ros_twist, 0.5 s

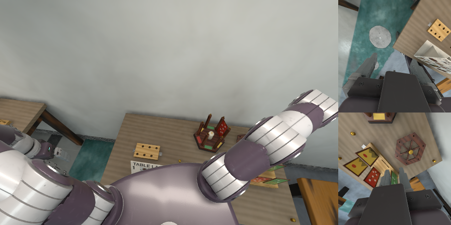R 213 -597 256, 2 0 -100, 69 -73 1, 26. L 279 419 406, -1 -1 -100, 0 -100 1, 94. Base. Camera 11 -15 1019, 55 -12 -83, -21 -98 0

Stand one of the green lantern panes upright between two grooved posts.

right_twist: {linear: {x: -0.193, y: -0.130, z: -0.083}, angular: {x: -0.02, y: 0.01, z: 0.75}}
right_gripper: {position: 0.026}
left_twist: {linear: {x: -0.001, y: 0.000, z: 0.000}, angular: {x: 0.00, y: 0.00, z: 0.00}}
left_gripper: {position: 0.094}
cmd_vel: {linear: {x: 0.000, y: 0.000}, angular: {z: 0.000}}
